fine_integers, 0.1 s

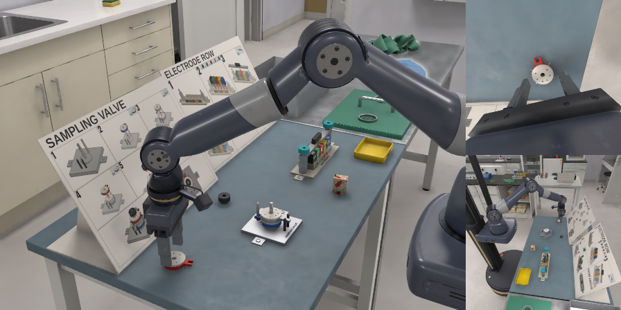R 592 296 34, -1 0 -100, -29 96 0, 59. Base. Camera 73 940 666, 45 -77 -46, -87 -50 -2
59222,29581,3387,4551,-30965,12,5897,0,0,0

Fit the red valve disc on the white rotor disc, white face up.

58971,29448,3085,4703,-31055,36,5897,1,27,-1
